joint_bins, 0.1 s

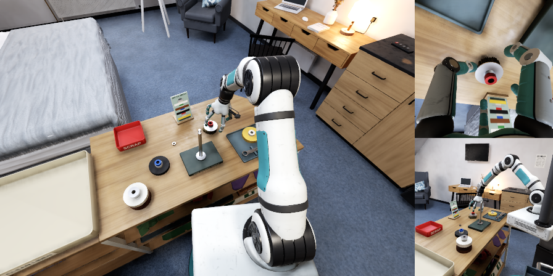R joints -2 43 89 14 46 -87, 665 63 87, 3 17 -99, 18 97 17, 100, tips 0 -34 146, 66 -22 146, 41 56 147, -41 56 146, -67 -21 146. Torso joints 724. Base. Head -5 54. Camera 15 180 821, 59 -6 -81, -9 -100 0

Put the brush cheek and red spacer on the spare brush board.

121 130 124 116 131 143 139 128 128 128 125 129 128 126 126 128 130 126 128 131 129 128 128 128 128 128 128 128
